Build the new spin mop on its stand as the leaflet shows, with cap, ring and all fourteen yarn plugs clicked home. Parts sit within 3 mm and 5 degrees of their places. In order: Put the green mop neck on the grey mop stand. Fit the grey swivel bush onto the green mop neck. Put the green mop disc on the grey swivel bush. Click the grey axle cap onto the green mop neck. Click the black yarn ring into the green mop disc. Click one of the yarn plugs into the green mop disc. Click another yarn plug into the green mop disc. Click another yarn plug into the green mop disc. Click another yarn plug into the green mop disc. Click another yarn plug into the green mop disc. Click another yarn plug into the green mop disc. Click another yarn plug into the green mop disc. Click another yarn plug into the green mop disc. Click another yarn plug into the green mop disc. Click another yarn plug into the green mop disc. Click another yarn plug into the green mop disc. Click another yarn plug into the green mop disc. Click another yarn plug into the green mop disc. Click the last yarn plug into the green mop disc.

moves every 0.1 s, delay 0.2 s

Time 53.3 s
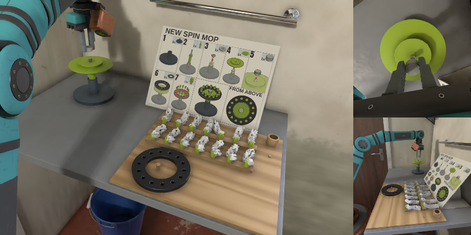C534 R425591482500600500557500582025

R502498498
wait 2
R502504498
R501511499
R501516499
R501518499
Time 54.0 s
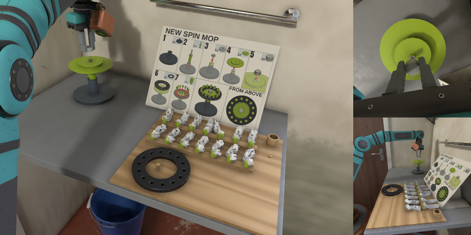C534 R426591482500600500557500582025

R501516499
R501514499
R501512499
R501512499
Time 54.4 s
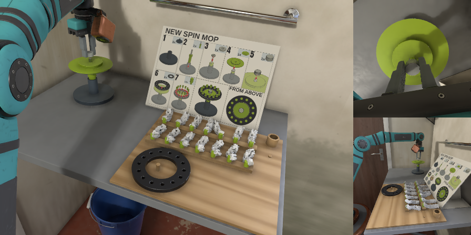C534 R426596482500600500557500582025

R501513498
R501513498
hold
R501508499
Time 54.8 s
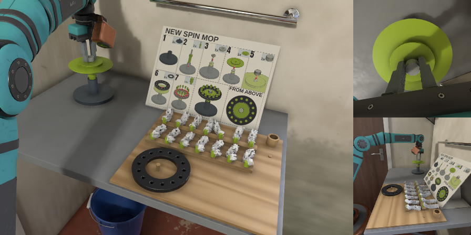C534 R426600482500600500557500582025

hold
hold
R501503500
R501499499
R501498499
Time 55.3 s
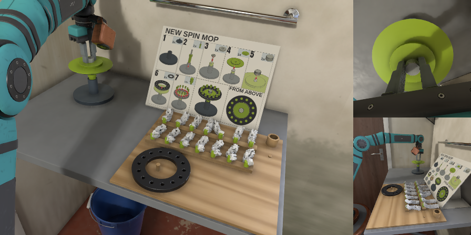C534 R426601482500600500557500582025

R501498499500501500510
hold
hold
hold
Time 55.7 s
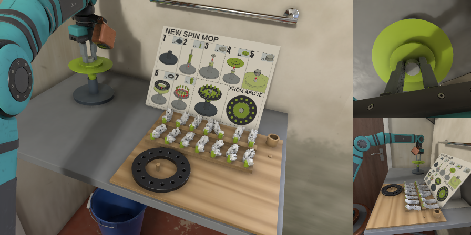C534 R426601482500600500558500582035

R500496498
R501490498
R503482496
R512472487
R522465477500502500500
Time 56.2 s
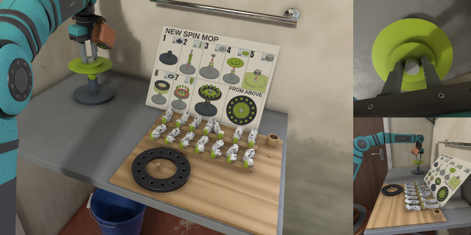C534 R426600482500600500558500581035

R533463464500503500500
R541466455500504500500
R546473449500504500500
R550480447500505500500
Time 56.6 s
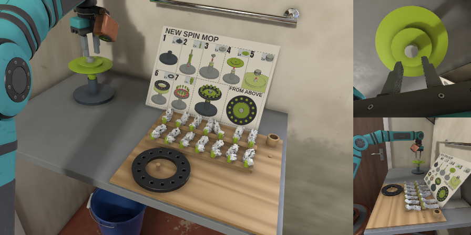C534 R431591477500600500559500581035

R551489445500505500500
R552497444500505500500
R552505444500505500500
R552510444500505499500
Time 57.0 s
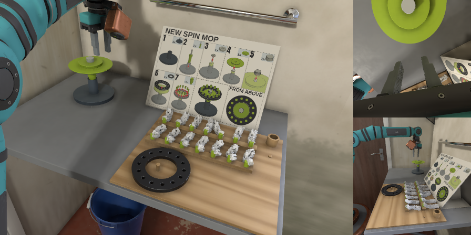C534 R445585462500600500563500578035

R551514445500505499500
R551517445500505499500
R550519445500505500500
R550521445500505500505
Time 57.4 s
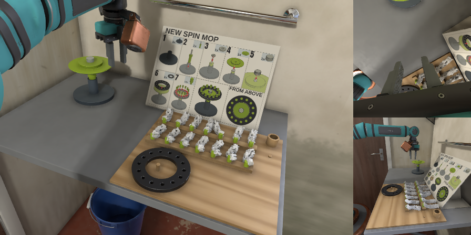C534 R460587445500600500567500574035

R549522446500505499500
R549522446499505499500
R549522446499504499500
R549522446499504499500
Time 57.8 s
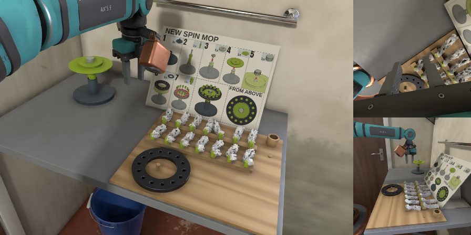C534 R475594429499600501571500571040

R550522446500504499500
R549522446500505499504
R549523446500505499500
R547525448499505500504
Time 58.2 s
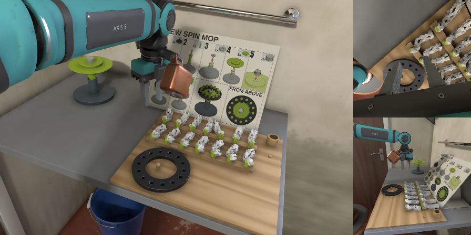C534 R490601413499600500573500568040

R542532454499504499500
R534538463499503499500
R522538475500502499500
R512532486
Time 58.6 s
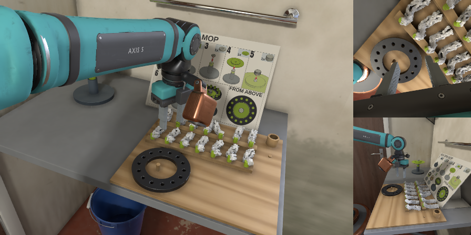C534 R504608397499600500577500564048

R505521493
hold
hold
hold
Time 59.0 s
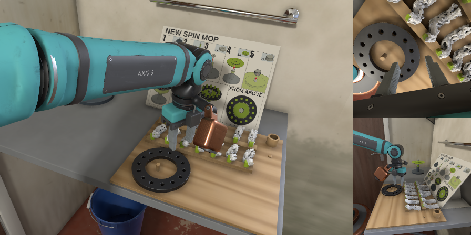C534 R510619391500600500578500563048

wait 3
R498499500
R497499501
hold
hold
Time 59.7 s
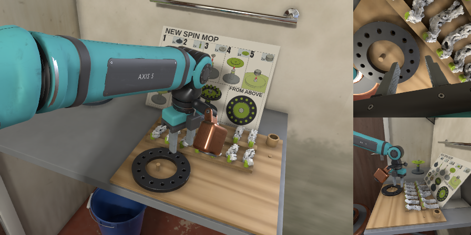C534 R510620391500600500578500563048

hold
hold
R499506499
R499513499
R499522500
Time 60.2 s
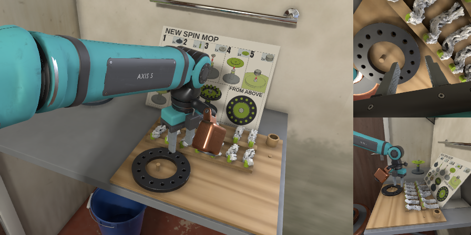C534 R509620391500600500578500563048

R499526500
R499527500
R499523499
R499515499
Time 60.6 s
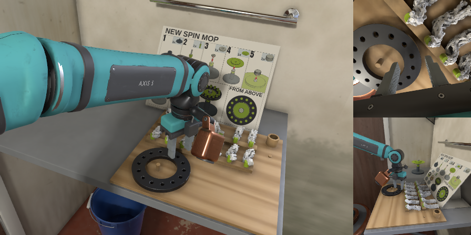C534 R509627391500600500578500563048

hold
hold
hold
R499499499500500500460
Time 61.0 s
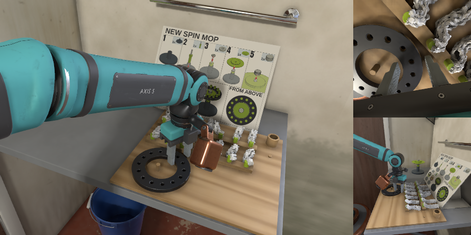C534 R509632391500600500578500563048

R499499499500500500460
R499499499500500500463
hold
R499497500
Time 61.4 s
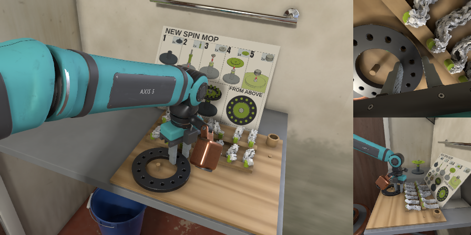C534 R509632391500600500578500563036

R500490500
R500479500
R500460499
R498445501
R489438511
R478440523
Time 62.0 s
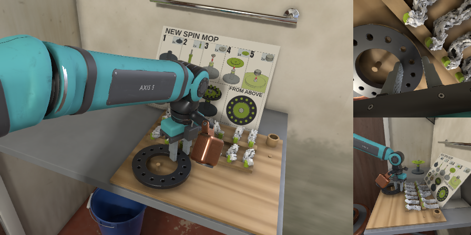C534 R510627391500600500578500563036

R465453538
R455466549
R449476556
R447481559500499501500
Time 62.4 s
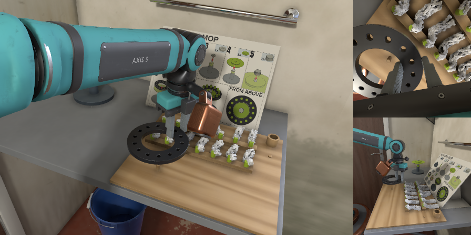C534 R505610397500600500578500563036

R446483559500497501500
R446484559500494501500
R445484559500490501500
R445485560501487501500
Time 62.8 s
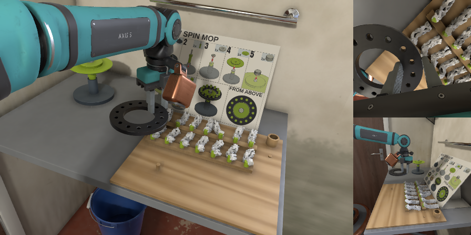C534 R490603414500600499578500563036

R446485560501483501500
R446485560501479501500
R449485557501476500500
R451486554501474500500
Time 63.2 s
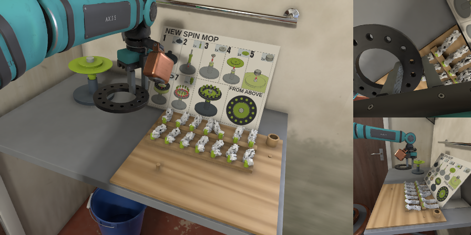C534 R475599432500600499570500572036

R454487551501473500500
R456488548500472501500
R458489547500472501500
R458490546500472501500
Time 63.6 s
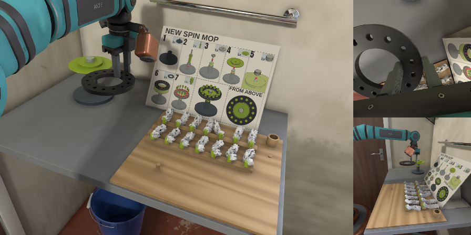C534 R460595449501600500549500587036

R459492545500473501500
R458493545501473501500
R459495545501473501500
R459497546501472500500
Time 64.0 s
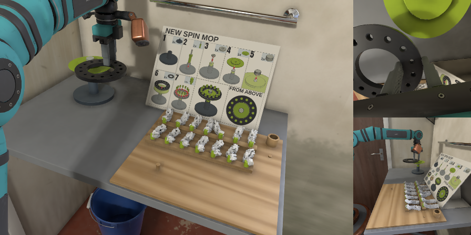C534 R447592464500600499522501598036

R459499546501472500500
R459501546500473500500
R460502544500474501500
R463503541500475501500
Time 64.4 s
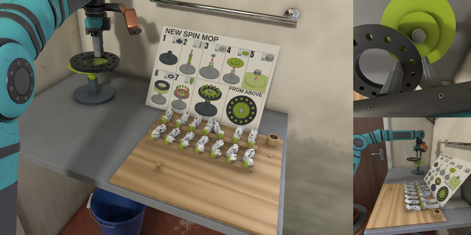C534 R435591478500600500493500600036

R470503534500479501500
R477502525501484500500
hold
R493499506
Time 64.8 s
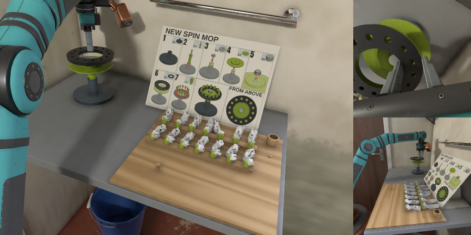C534 R424592491500600499467501594036

hold
hold
hold
hold
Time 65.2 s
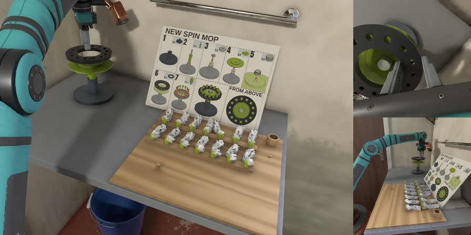C534 R420593495500600500459500591036

hold
hold
R502498499
R502498498
hold
R502498498
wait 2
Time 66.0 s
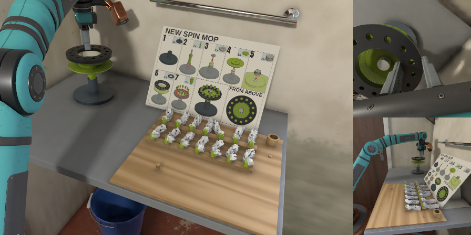C534 R420593495500600500459500591036

R501505499497500499500
R500511500494500498500
R499517501491500497500
R499519501490500496500
R500515500
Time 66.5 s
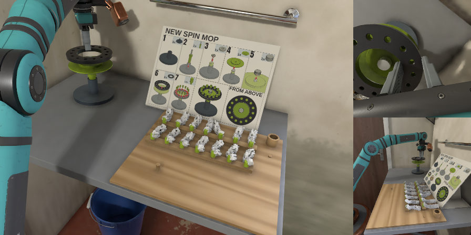C534 R421594495501600498459502591036

R501510499
R502505497
R503501496500500500500
R502499496503500501500
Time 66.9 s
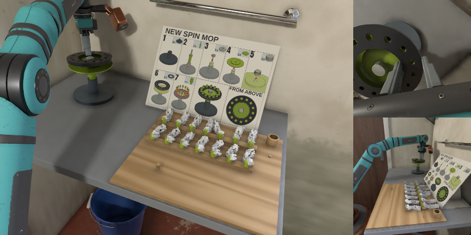C534 R420600496504599490460511591036

R502498496506500503500
R501499497508500504500
R501499499509500504500
hold
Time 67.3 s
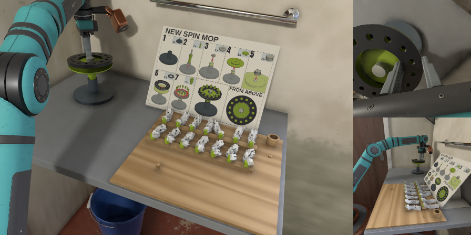C534 R421600495503600492459509591036

hold
R500499499
hold
hold
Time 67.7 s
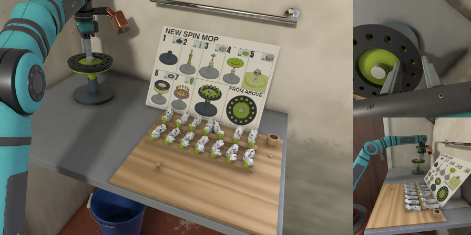C534 R421601495500600499459501591036

hold
R500498498500500500510
hold
hold
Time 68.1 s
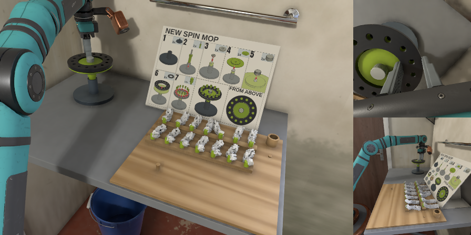C534 R421601495500600500459500591036

R501498499
R501497499
R501491499
R502483497
R506476487
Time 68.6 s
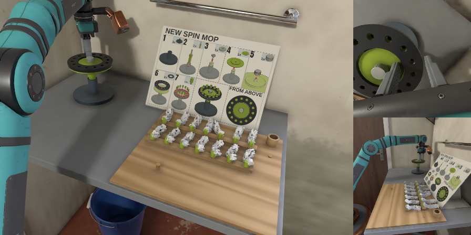C534 R421600495500600499459501591046

R511474475
R516480463
R519491458501500500540
R516506466500500500540
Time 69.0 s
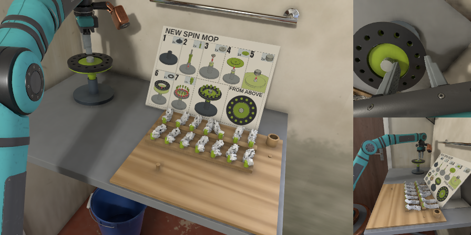C534 R422594491500600499459501591046

R511517478500500500540
R505521489500500500540
R502521495500500500523
R501517497
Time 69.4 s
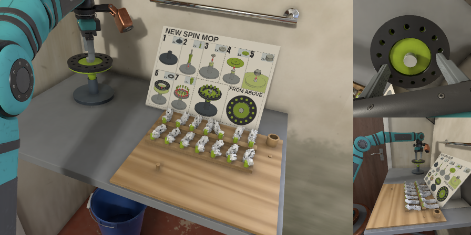C534 R426596482500600500459500591097

R501514498
R501511498
hold
hold
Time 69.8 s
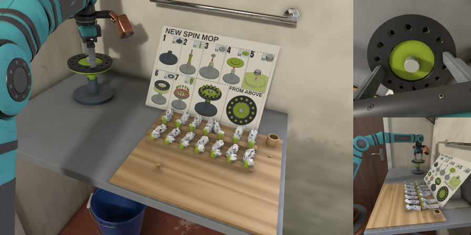C534 R427600481500600500459500591110

hold
R501501499
R501492499
R505476495
R510461487
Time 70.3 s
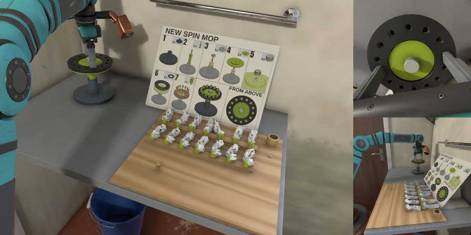C534 R427600481500600501459499591110

R521457471
R533465458
R542477447
R547484443
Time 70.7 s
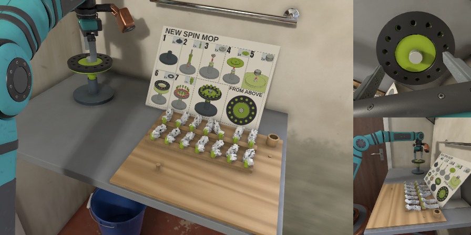C534 R429592479500600500459500591110

R548489441500499500500
R548493440500497500500
R548498440500494500500
R548504439500492500500
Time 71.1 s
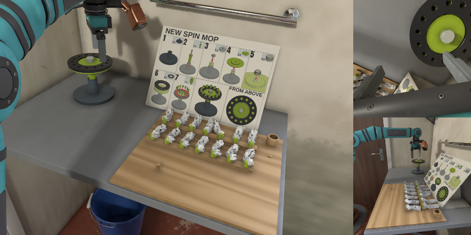C534 R442586463500600500459500591110

R548510440500489499500
R547516441500486499490
R546522443500483499500
R544527444500481500484
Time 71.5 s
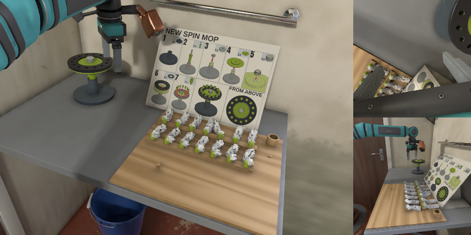C534 R456587445499600500453500588110

R543531445500479500500
R542534446500478499485
R541536447500477499500
R540539449500477499483
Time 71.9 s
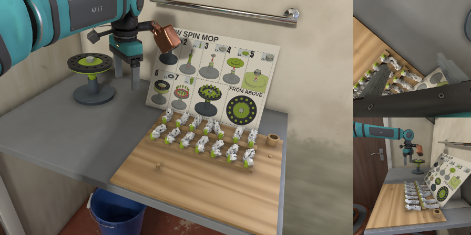C534 R469595428499600500437499578088

R535543455500480499500
R529545462500484499475
R519541474500489499500
R511533485
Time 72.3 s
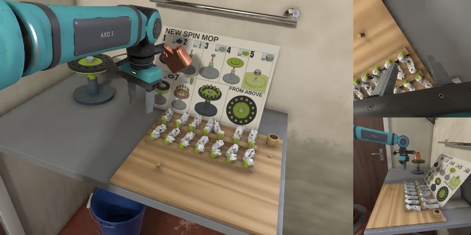C534 R481607413500600500421500561056

R505521493500497500500
hold
hold
hold
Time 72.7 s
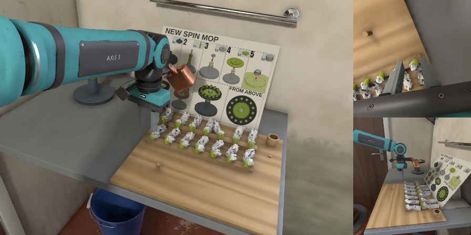C534 R486618406500600500415500553031

hold
hold
hold
R499499499
R498499499
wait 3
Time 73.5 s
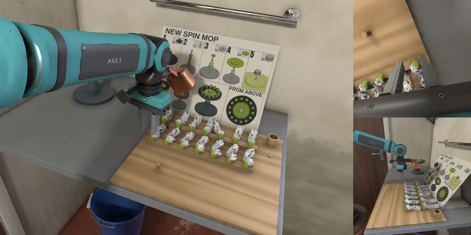C534 R486619406500600500415500553031

hold
R499505500
R499512500
R499521500
R500527500500500500494
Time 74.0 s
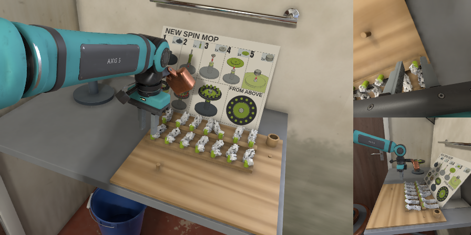C534 R486620406500600500415500553031

R502525505
R505520509500500500495
R508512513
R508506514
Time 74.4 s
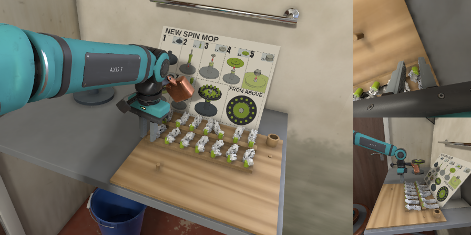C534 R486627407500600500415500553020

R506501510
hold
hold
hold
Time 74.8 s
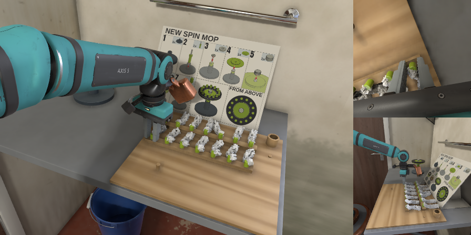C534 R489630411500600500415500553020

R500499500500500500480
hold
hold
hold
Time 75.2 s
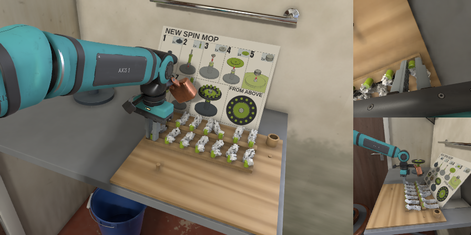C534 R489630411500600500415500553013

R500498499
R500490499
R500481499500501499500
R499468499500506499500
R499459499500513500500
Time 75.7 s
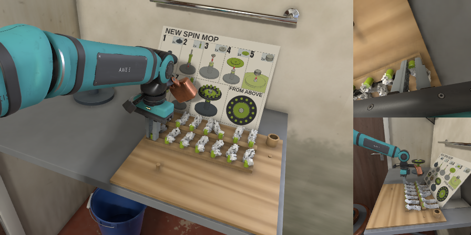C534 R489629411499600500415500553013

R499454499500519500500
R499452500500523500500
R498454501500525500500
R496458504500526500500
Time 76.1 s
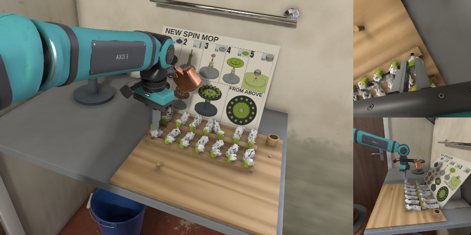C534 R489618411500600500422500563013

R493463509500526500500
R490468514500526500500
R486474519500526500500
R484478523500526500500
